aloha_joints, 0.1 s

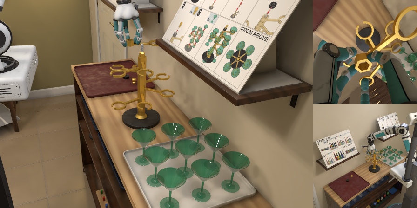R joints -29 17 105 -12 56 124, 536 213 1198, 12 -12 -98, 1 -99 13, 69, tips 0 -39 146, 21 -8 148, 26 36 146, -26 36 147, -20 -7 148. Torso joints 832. Base. Camera 351 -1014 1587, 21 85 -49, 97 -23 4
[-0.499, 0.298, 1.825, -0.202, 0.979, 2.157, 0.44, 0.000, -0.039, 0.146, 0.021, -0.008, 0.148, 0.026, 0.036, 0.146, -0.026, 0.036, 0.147, -0.020, -0.007, 0.148, 0.832, 0.000, 0.000, 0.000]

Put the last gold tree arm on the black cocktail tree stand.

[-0.460, 0.288, 1.790, -0.199, 1.044, 2.264, 0.44, 0.000, -0.039, 0.147, 0.002, -0.006, 0.139, 0.026, 0.036, 0.147, -0.026, 0.036, 0.146, -0.002, -0.005, 0.139, 0.832, 0.000, 0.000, 0.000]
